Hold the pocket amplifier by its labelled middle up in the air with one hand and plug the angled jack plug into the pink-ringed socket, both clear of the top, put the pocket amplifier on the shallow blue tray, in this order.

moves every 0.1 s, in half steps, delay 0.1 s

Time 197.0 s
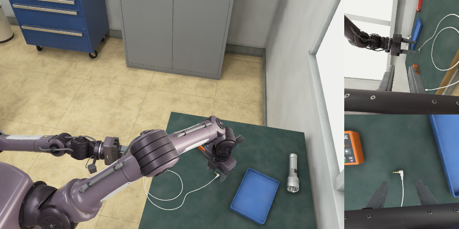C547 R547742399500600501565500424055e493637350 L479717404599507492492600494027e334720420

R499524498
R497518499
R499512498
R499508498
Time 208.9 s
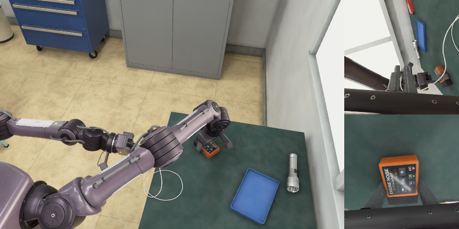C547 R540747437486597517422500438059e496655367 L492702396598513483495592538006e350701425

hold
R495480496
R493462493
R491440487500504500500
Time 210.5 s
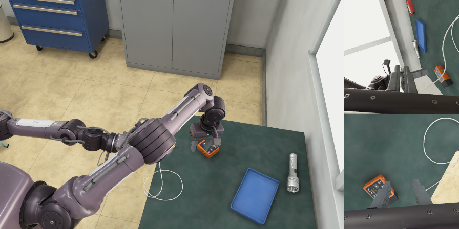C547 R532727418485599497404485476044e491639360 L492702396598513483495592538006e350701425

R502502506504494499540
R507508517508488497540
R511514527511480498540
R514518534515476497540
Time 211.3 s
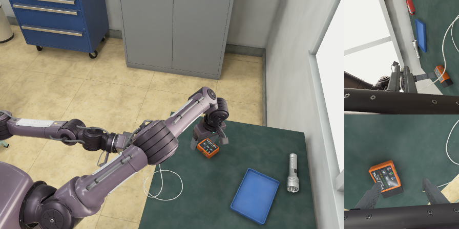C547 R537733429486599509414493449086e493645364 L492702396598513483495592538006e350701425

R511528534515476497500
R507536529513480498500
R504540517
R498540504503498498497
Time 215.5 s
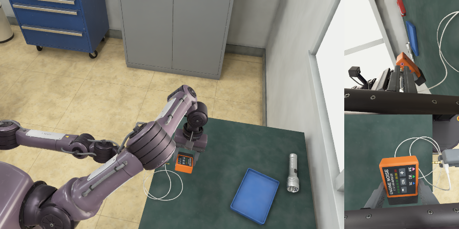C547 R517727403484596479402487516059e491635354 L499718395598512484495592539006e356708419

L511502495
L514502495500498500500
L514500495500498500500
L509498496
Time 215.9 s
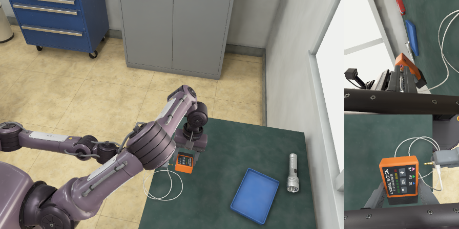C547 R517727403484596479402487516059e491635354 L503719394598512485494592539006e359708417

L503500498500498500500
hold
hold
hold
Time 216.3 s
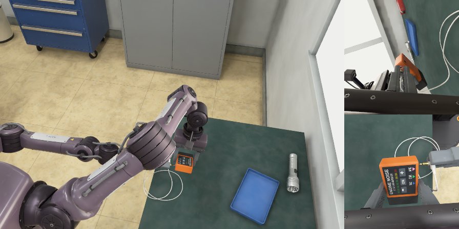C547 R517727403484596479402487516059e491635354 L504719394598512486494592539006e360709417

L499496498
L499496498502500499500
L501496497
L503498498
L503498498
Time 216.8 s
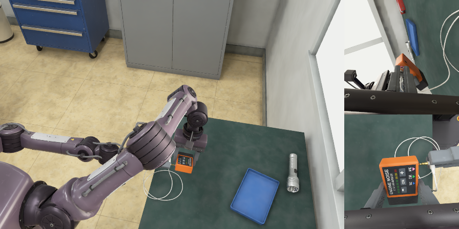C547 R517727403484596479402487516059e491635354 L504719394598512486494592540006e361708416

L502498499
L502498499
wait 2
L497500499
L493500500
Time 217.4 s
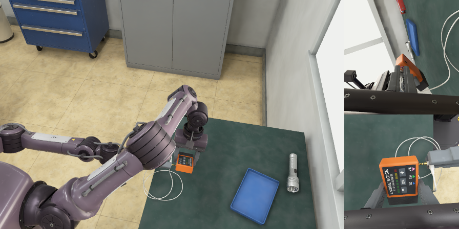C547 R517727403484596479402487515059e491635354 L505719394598512486494592540006e361709416

Le501496502
L499500498
hold
L503498498
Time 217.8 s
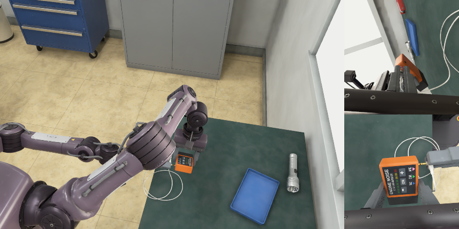C547 R517727403484596479402487516059e491635354 L505719394598512486494592540006e361708416

hold
R496498498
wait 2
L501498497
R496498498499502498500 L505500497
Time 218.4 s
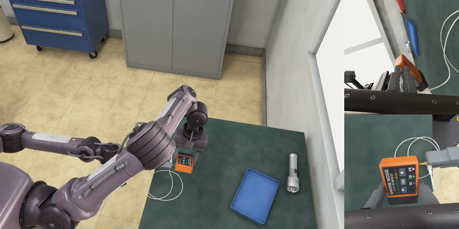C547 R517727403484596479402487516059e491635354 L505719394598512486494592540006e361708416

L509500496
R492496498500502500500 L512500497
R492496498501504502500 L514498495
R489496498 L514500495
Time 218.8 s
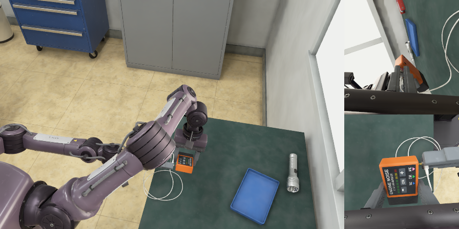C547 R517727403485596479402488516059e491635354 L507720394598512486494592540006e363708415

R487496499498506501500 L514500495
hold
L508498497500498500500
R487496499
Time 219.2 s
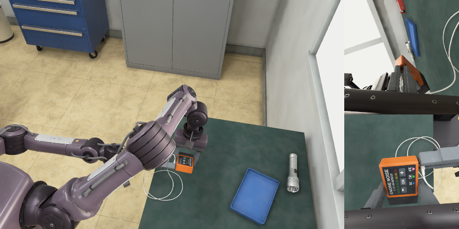C547 R517727403485596478402488516059e490635354 L508720394598512486494592540006e364708414

hold
hold
R490496500501504502500 L503498498
R492496498501502502500 L501498497
R493498497 L498498497
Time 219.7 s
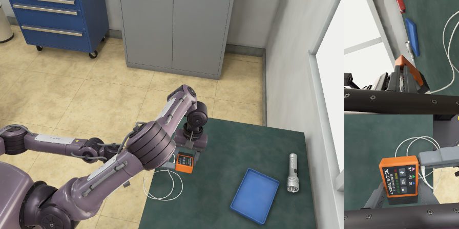C547 R517727403484596479402488516059e491635354 L508720394598512487494592539006e364708414

R496498498500500500500 L496498498
hold
hold
L496498498499500498513
hold
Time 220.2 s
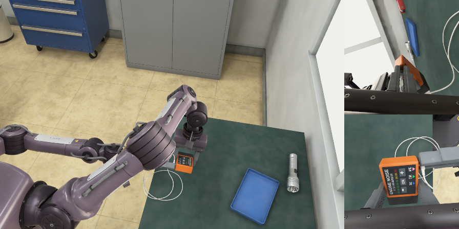C547 R517727403484596479402488516059e491635354 L508720394598512487494592539006e364709414

hold
hold
hold
hold
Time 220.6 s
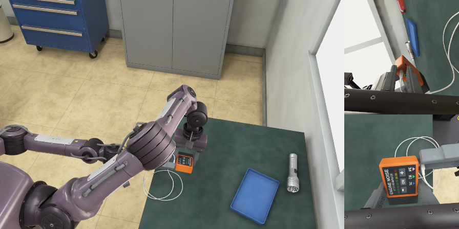C547 R517727403484596479402487516059e491635354 L508720394598512487494592539019e364709414

L490496500
L477496501e485496513
R505496494 L457494505e468496524
R523494491 L438490508
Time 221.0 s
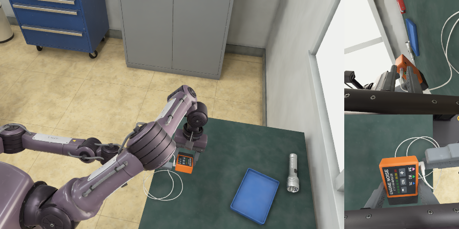C547 R517727403484596479402487516059e491635354 L503719394598512487494592539019e359708417

R548492485502502499500 L422488510
R572490478504504495500 L413488511e423502533
R592488471508510490500 L419488509e429496527
R603486466514516485500 L437490507e445496518
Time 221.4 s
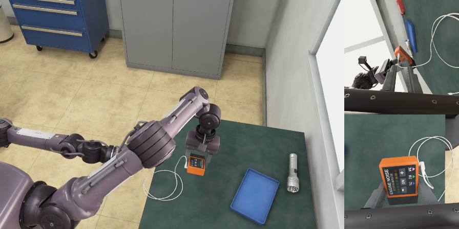C547 R530726400486597481402489518059e491636356 L487717397598512487494592539019e347709423

R606490464519522482500 L461494503
R608500463523524480500 L483498497
R609510465523522480500 L496498498
R606522467522522483500
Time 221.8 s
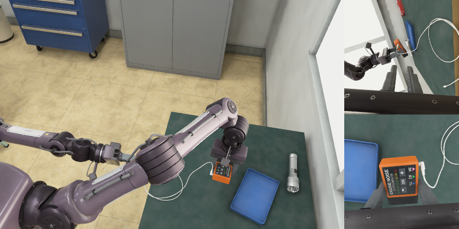C547 R557726392498600500406498535059e498643345 L481716397598512487494592539019e338709425

R602532469521524485500
R598540470521522485500
R585538471520520486500
R565530478517516489500
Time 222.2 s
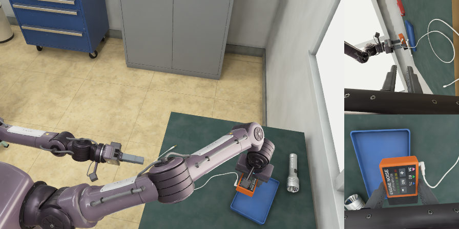C547 R579735386508599515413500549059e504654340 L481716397598512487494592539019e338709425

R539518486510510493500
R513506494
hold
R494496499502500499500
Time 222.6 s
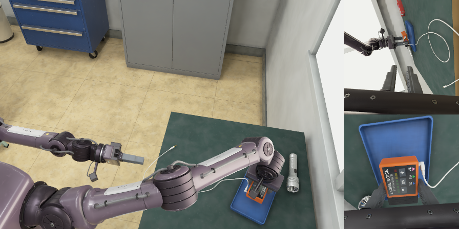C547 R585737384512598518415500553059e505657339 L481716397598512487494592539019e338709426

R494496499
hold
hold
hold
hold
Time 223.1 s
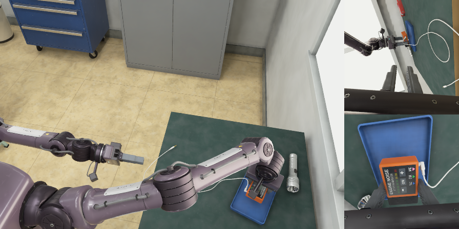C547 R585737384512597519415500553059e505657339 L481716397598512487494592539019e338709425

R493494497
hold
hold
hold
R496506498
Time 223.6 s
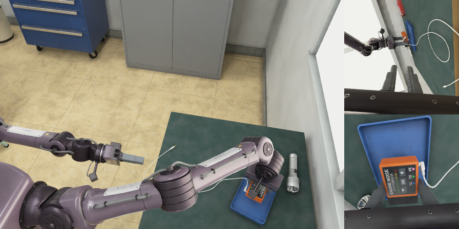C547 R584737384512597519415500553059e505657339 L481716397598512487494592539019e338709425

R496516498
R495524496
R496528498
R496522498
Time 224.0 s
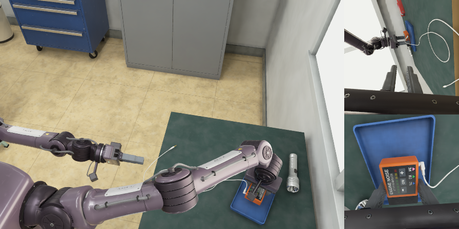C547 R584743384512597519415500553059e506660338 L481716397598512487494592539019e338709426

R495516496
R496508498
R496504498
hold
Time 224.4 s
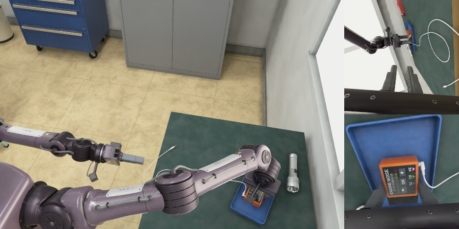C547 R585746384512597519415500553059e506661338 L481716397598512487494592539019e338709425

hold
R496498498500500500516
hold
hold
hold
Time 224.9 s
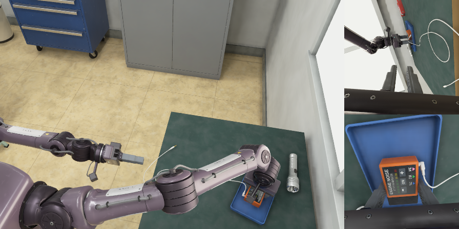C547 R585746384512598519415500553059e506661339 L480716397598512487494592539019e338709425

hold
hold
R493494497
R493484497
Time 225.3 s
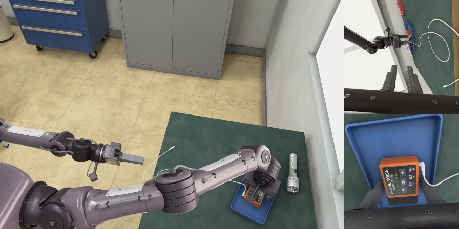C547 R585746384512598519415500553075e506661339 L481716397598512487494592539019e338709425

R495472496
R492454496
R486438493
R476428490
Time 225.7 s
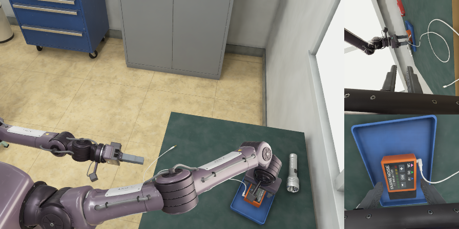C547 R584739384512597519415500553075e505657337 L481716397598512487494592539019e338709425

R468428485
R469442487
R476458490
R486478493
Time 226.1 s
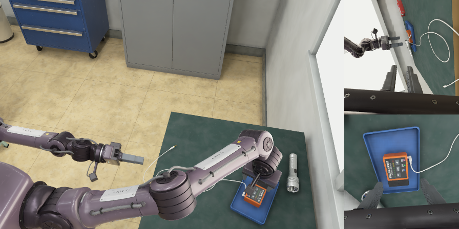C547 R579726382512597519415500553075e503651331 L480716397598512487494592539019e338709425

hold
hold
hold
R496496498
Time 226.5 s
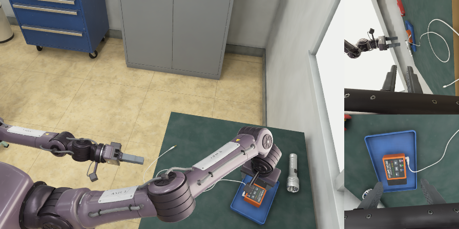C547 R578724381512598519415500553075e503651330 L481716397598512487494592539019e338709425

hold
hold
hold
hold
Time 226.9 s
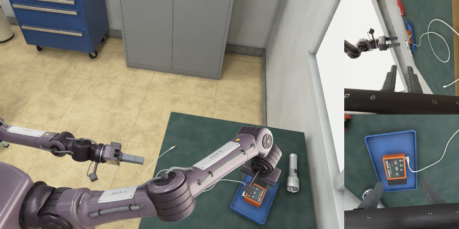C547 R578724381512598519415500553075e503651331 L481716397598512487494592539019e338709425

hold
hold
hold
hold
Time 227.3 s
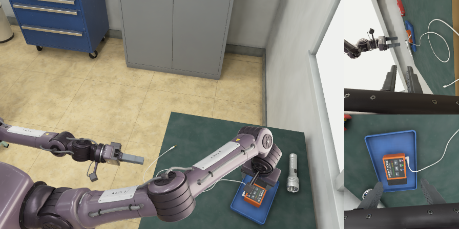C547 R578724381512598519415500553075e503651331 L481716397598512487494592539019e338709425

done
